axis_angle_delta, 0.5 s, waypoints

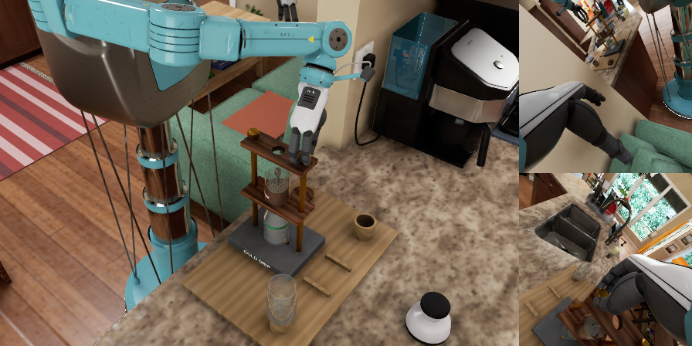R 538 -201 332, 0 -1 -100, -5 -100 1, 16, tips 16 30 124, 22 59 126, 4 62 125. L 200 510 244, 0 0 -100, -64 77 0, 96, tips 15 12 123, 21 -106 124, 4 -106 125. Base. Camera 772 -912 938, -32 68 -66, 91 42 -1

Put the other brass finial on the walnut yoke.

right position: -0.1 0.1 -0.1; rotation: 0.02 0.01 1.00 19.4; gripper: 1.8; thumb: 0.0 -0.1 0.0; index: 0.0 0.1 0.0; middle: 0.0 0.2 0.0
left position: 0.0 0.0 0.0
base: 0.0 0.0 0.0
